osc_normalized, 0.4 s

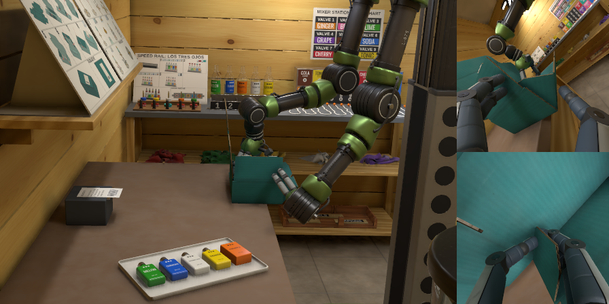R 486 -81 816, 31 21 -93, 60 72 36, 0, tips 0 1 141, 12 14 147, -12 11 147. L 367 135 862, 21 -97 14, -54 -23 -81, 85, tips 0 51 146, 12 -53 147, -12 -49 146. Base. Camera 629 1788 1422, -5 -96 -27, -100 4 3

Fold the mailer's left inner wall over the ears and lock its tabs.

[0.000, 0.000, 0.000, 0.000, 0.000, 0.000, 1.00, 0.000, 0.000, 0.000, 0.000, 0.000, 0.000, 0.000, 0.000, 0.000, 0.046, -0.031, 0.018, 0.046, -0.100, 0.021, -0.02, 0.000, 0.021, 0.000, 0.000, 0.080, -0.001, 0.000, 0.072, 0.000, 0.000, 0.000, 0.000]
